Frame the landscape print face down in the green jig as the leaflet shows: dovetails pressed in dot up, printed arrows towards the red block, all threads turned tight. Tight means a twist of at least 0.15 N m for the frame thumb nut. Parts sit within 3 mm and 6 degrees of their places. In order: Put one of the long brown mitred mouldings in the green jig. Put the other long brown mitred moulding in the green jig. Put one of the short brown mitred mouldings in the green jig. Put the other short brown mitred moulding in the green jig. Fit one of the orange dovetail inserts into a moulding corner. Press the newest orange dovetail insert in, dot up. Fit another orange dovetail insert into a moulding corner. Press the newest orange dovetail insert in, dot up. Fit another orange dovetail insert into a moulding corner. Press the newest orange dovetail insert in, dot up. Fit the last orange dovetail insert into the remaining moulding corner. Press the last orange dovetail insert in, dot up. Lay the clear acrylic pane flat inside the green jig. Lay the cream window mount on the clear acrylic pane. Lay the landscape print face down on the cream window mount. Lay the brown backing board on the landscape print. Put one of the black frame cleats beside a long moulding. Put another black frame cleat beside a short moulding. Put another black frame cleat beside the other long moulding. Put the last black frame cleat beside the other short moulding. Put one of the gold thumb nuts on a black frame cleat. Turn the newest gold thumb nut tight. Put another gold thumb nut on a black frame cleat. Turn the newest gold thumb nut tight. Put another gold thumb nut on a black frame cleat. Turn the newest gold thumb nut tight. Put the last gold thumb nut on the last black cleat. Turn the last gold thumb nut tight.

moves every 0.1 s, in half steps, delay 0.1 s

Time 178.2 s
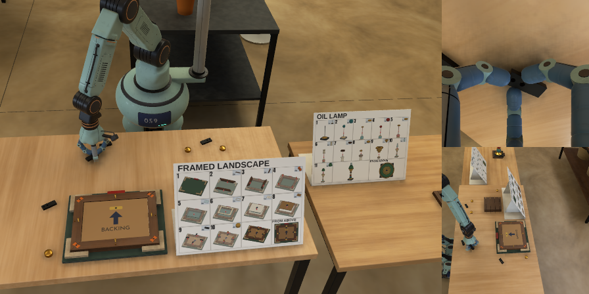C542 R405799563500600500432500427017t500485631i516507633m485507633e431665606

R527462448501476499500
R543468418501462499500m510498494
R553472397500452500500
R559476389500446500500
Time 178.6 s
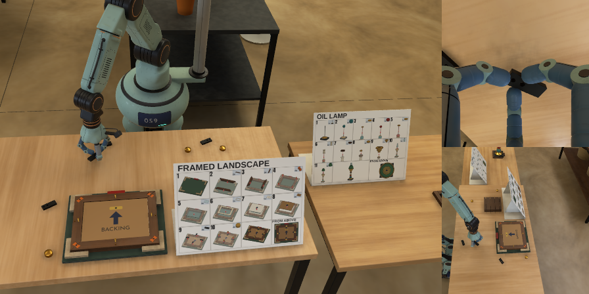C542 R410790552500600500446501416017t500485631i516507633m485507633e435664606

R560476387500444500500
R562478386497446500500t500502499i489498494
R559482389497448500500
R555490399499452499500
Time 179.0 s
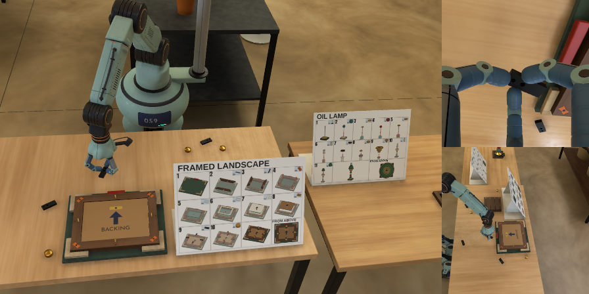C542 R423785527500600501484501401017t500485631i516507633m485507633e440672596

R547502417499460499500
R532516447500474500500
R516524470500486500500
R506518489499494499500m511498494
